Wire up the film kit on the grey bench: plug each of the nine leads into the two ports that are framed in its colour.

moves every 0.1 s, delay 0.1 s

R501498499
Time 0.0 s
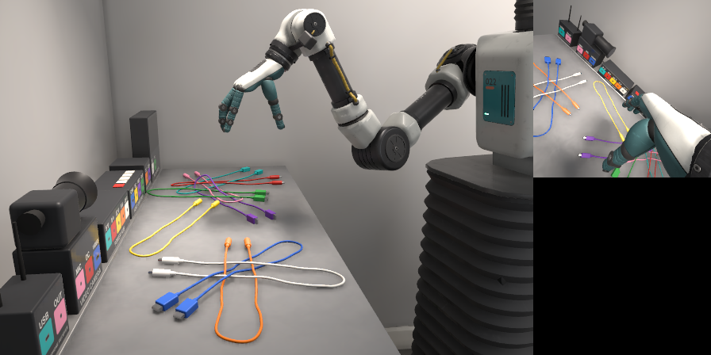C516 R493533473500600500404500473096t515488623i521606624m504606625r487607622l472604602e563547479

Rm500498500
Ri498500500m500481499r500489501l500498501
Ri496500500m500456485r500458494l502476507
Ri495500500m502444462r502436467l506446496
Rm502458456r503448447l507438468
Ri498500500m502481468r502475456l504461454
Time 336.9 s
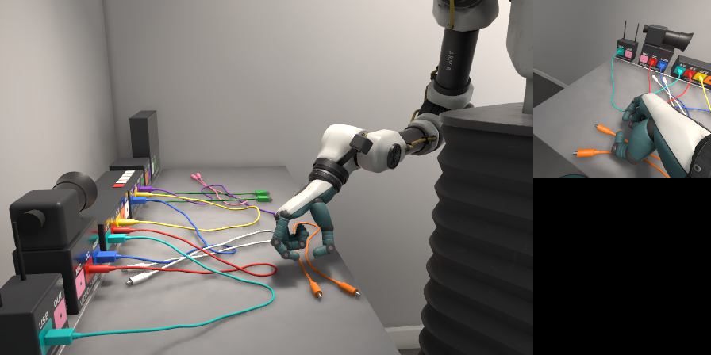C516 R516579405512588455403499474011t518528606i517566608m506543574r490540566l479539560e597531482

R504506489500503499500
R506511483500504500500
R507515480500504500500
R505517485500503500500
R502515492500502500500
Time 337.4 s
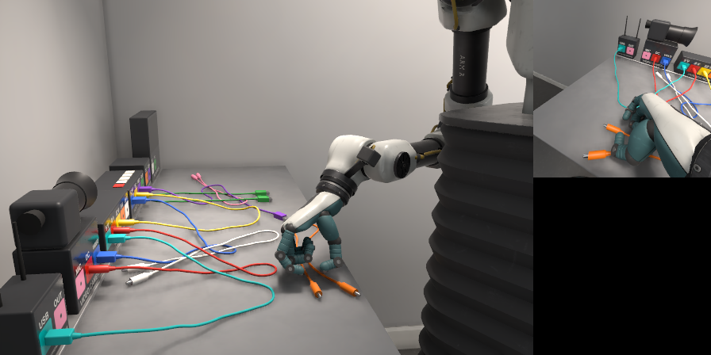C516 R519584398510588454402500480014t517527606i517568608m506543574r490540566l479539560e607537465

R501511497
R500506499t500505500i500495500
R500503499
Ri501495500
Ri501495500
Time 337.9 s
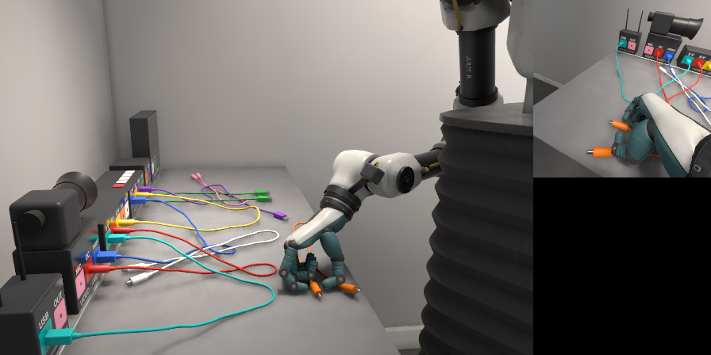C516 R519588397509588454402500481008t518530606i518564608m506543574r490540566l479539560e608538463

Ri501495500
Rt499501500i500495500
Rt499502500i500495500
Rt499503500i500495500
Rt500502500i500499499
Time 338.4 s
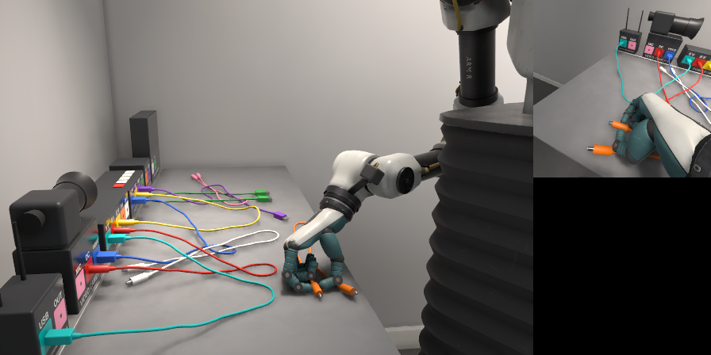C516 R519589397509588454402500481002t518533606i518558609m506543574r490540566l479539560e608538463

Rt501512493i502487492m500500499r500500498l500500499
Rt503524484i505477482m500500497r500500497l500500497
Rt505531475i506471473l501500497
Ri501473475m500500497r500500497
Rt507530477i505473476m500500497r500500497l501501497
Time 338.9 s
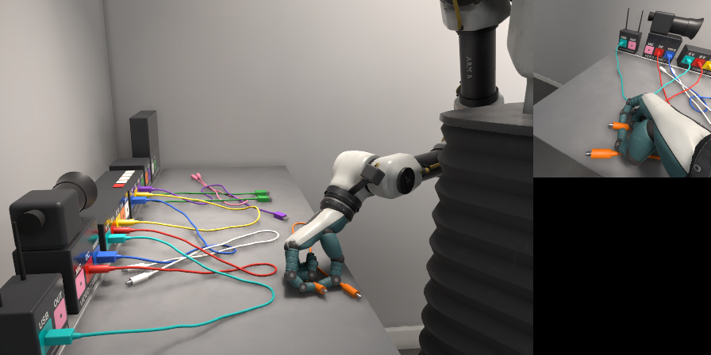C516 R519589397509588454402500481000t515536605i520555607m506543571r490540563l479539557e608538463

Rt506526482i505475481m500500497
R500497499t505522485i504477484m500500497r500500497
R500495499t505518488i504480487m500500497r500500497l500500498
R500489499t504514491i503484490m500500497l500500498
R500483498m500500497r500501497l500500498
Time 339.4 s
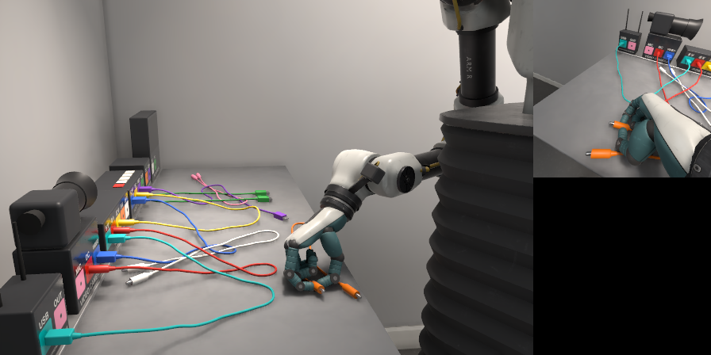C516 R519588397509588454402500481000t516536606i519556608m506543567r490540559l479540554e608538464

R500479498
R500479499m500501498l500501498
R500484499
R500490499m500501498r499501499
hold
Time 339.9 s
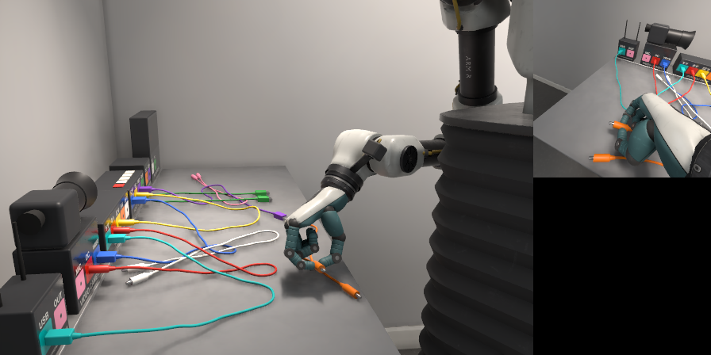C516 R519578397509588454402500481000t516535606i519555608m506544564r490541557l478541551e608537465

hold
R500499498r500502499l500501500
hold
R498498499
R494496503501503499500
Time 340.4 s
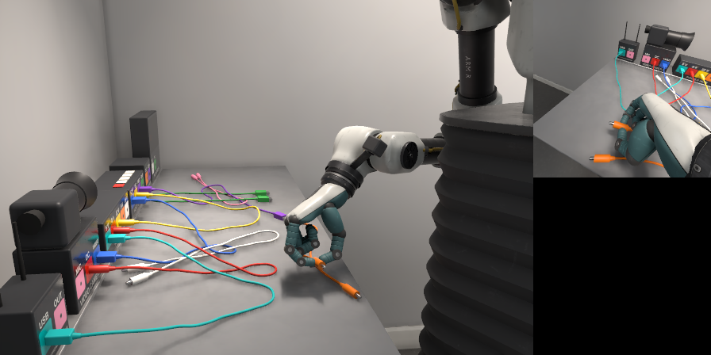C516 R519578397509588454402500481000t516535606i519555608m506545562r490543556l478542551e608537465

R488493508501508499500
R479490515501514499500
R470489522501520498500
R464490527502525497500t504518490i504483489
R460492530502527496500t504521487i504480486
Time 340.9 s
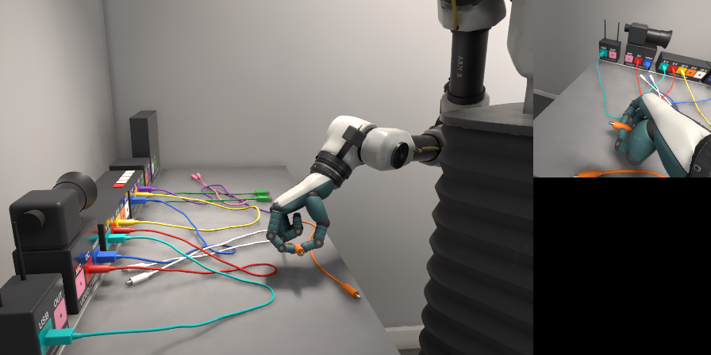C516 R508574406501589454400504505000t516535606i519555608m506545562r490543555l478542551e597536473

R457494532501529496500t504524484i505478483
R454494534501531496500t505526481i506476480
R453493535500531496500t506529478i506474477
R453493535500531496500t507531475i507472474
R452493535500532495500
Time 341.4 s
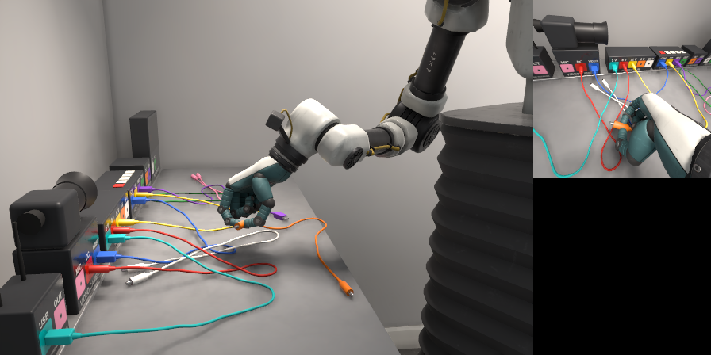C516 R483571424483589458418511556000t515536606i519556608m506545562r490543555l478542551e572532482

R453493535499532495500t507530475i507471473
R453492535498532496500
R453493535498532497500
R456500533498530497500
R459508530498527497500
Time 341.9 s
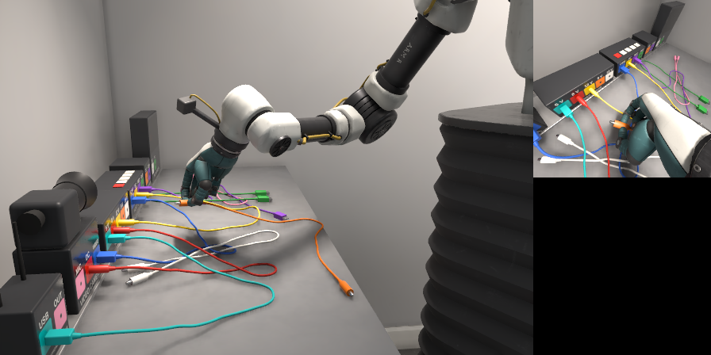C516 R457568444469590469464519591000t515537606i519557608m506545562r490543555l478542551e549528476

R464517522499521498500
R471524514499514499500
R480521506500508500500
R488514501
R495506498
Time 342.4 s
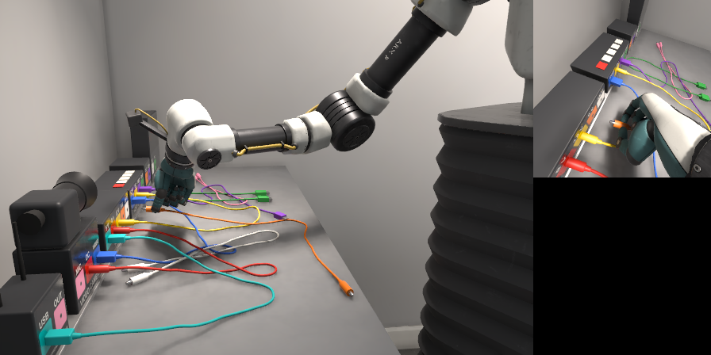C516 R440578454464590477493522597000t515538606i519557608m506545562r490543555l478542551e538530461

R500501499t506526480i507472477m500501500
Rt505522483i506475480m500501498r500501498l500501499
Rt505519487i505478484l500501498
Rt504515490i504481488m500501498
Rt503514492i503483490m501500500l501500500
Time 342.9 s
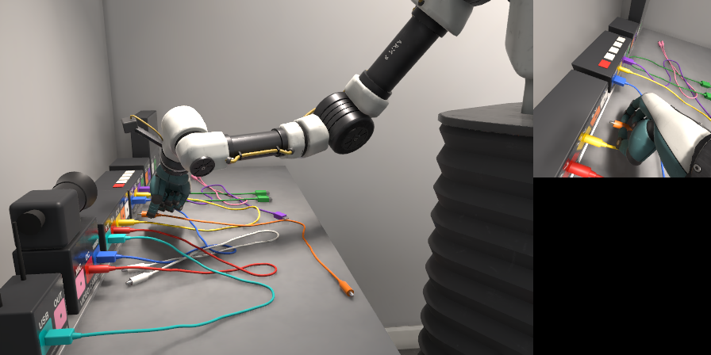C516 R440579454463590477493522597000t515537606i519556608m506546561r490544554l478543549e538530460

R501498500m500500501r500500501
R501497500
hold
Rt504516490m500499501l500499501
hold
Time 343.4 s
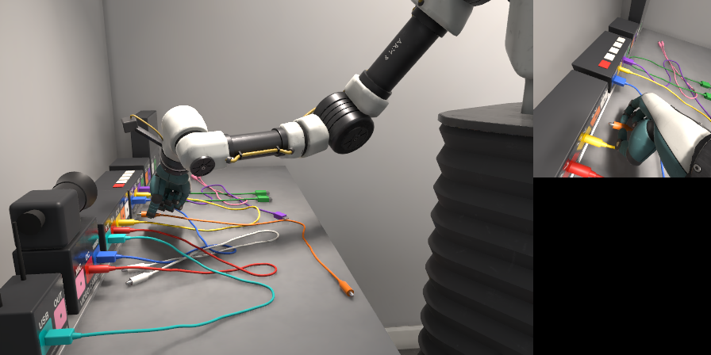C516 R440579454463590477492522597000t515535606i520555608m506546561r490544555l478543550e538530460

hold
hold
hold
hold
R496498500499502502500
R490498500499503503500
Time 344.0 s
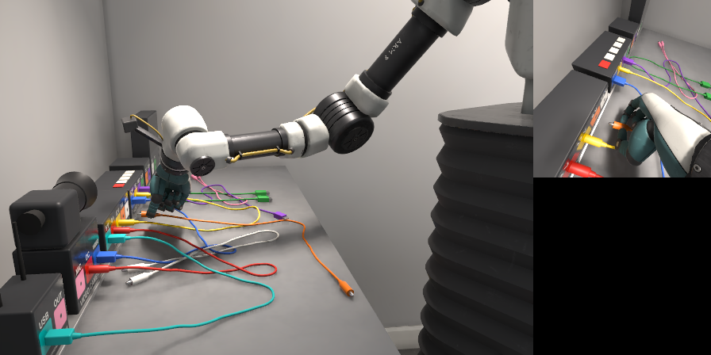C516 R439579454463590477493522597000t515535606i520555608m506545562r490544555l478542550e538530460

R489498499499502502500
R491498499
R493498499
R495498499
R495498499
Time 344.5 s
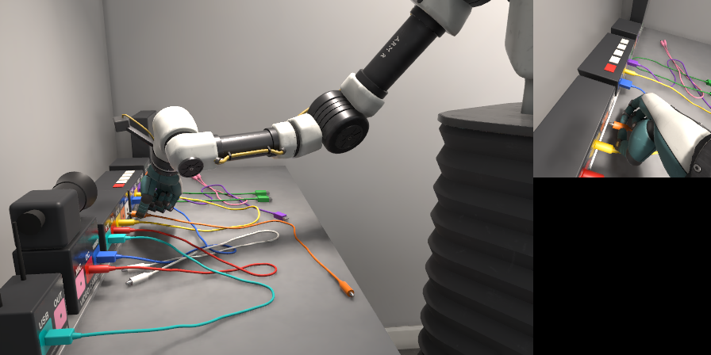C516 R434579453460589477495523597000t515535606i520555608m506545562r490544555l478542550e534529455

R495498499
R496497499
R497497499t504518489i503483488r500500501
R497497499500500501500t505521487i503481485
Rt506524484i504478482
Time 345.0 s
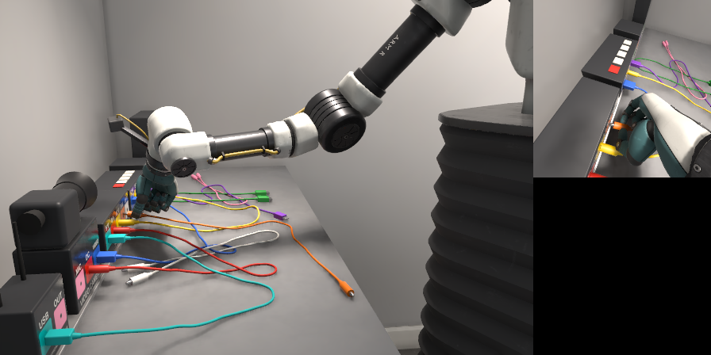C516 R432579454460589477495523597000t514535606i519555608m506545562r490544556l478542550e533528454

Rt508526481i506476479
Rt508529478i506474476
Rt509531475i507472473
R497497498
R495496497
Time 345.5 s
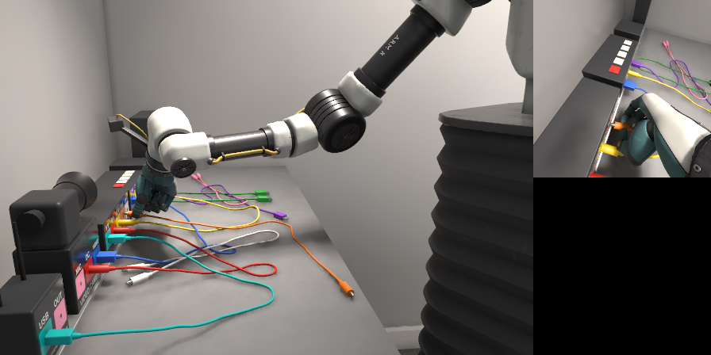C516 R432579453460589477495523597000t513537605i519556608m506545562r490544556l478542551e533528453

R493495496t509529476
R492495496
R491495496
R491495495501500501500
R494497496t513526480i507471475
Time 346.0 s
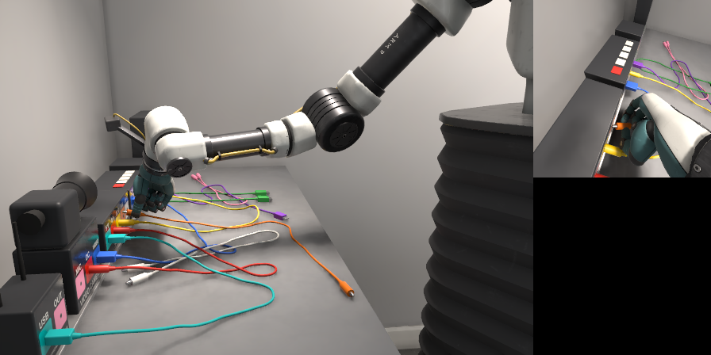C516 R430578453460589477495523597000t508540603i519556606m506545562r490544556l478542551e531527451

hold
hold
hold
Rt518525481i506474477
hold
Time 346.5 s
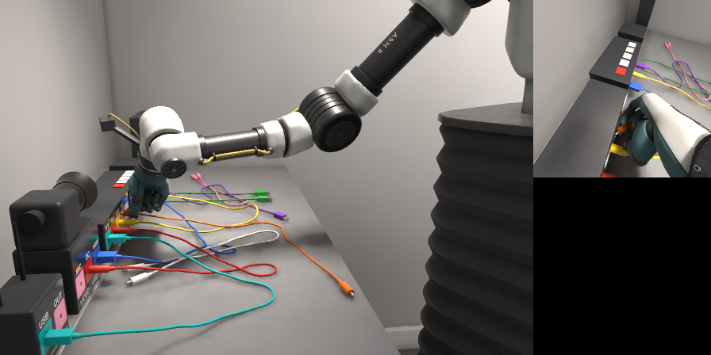C516 R428578452460589478495522597000t505541602i520553606m506545562r490544556l478542551e530527450

hold
R503498500t519526480
R507498500
R515498501t519525481i506475478
R522498502t519522484i505477481m500501499r499500498l500501499
R527494503t519519488i504480485m500501498r499501498
